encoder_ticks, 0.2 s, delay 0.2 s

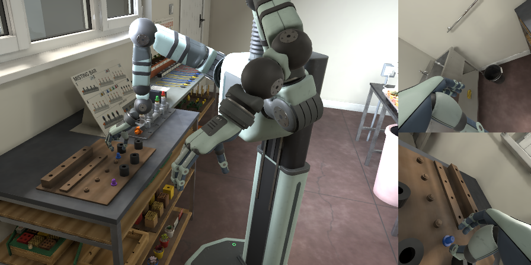R joints 120 4 -28 126 -27 42 -9, 431 -335 53, 4 -1 -100, 97 -22 4, 30, tips 12 18 104, 20 60 105, 5 61 105, -8 34 55. L joints 160 -14 -62 125 -56 -16 -18, 407 353 344, 0 0 -100, -100 0 0, 81, tips 13 10 103, 18 -89 104, 3 -89 105, -11 -90 102. Torso joints 710. Base. Camera 631 789 662, -40 -81 -43, -91 42 5
3409,2099,1733,3478,1735,2531,1946,30,12,18,104,20,60,105,5,61,105,-8,34,55,3870,1888,1347,3473,1408,1869,1846,81,13,10,103,18,-89,104,3,-89,105,-11,-90,102,710,0,0,2048

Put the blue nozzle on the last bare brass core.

3363,2111,1749,3450,1745,2556,1953,15,12,26,104,20,52,105,5,52,105,-8,34,55,3871,1888,1347,3473,1408,1869,1846,81,13,10,103,18,-89,104,3,-89,105,-11,-90,102,710,0,0,2048
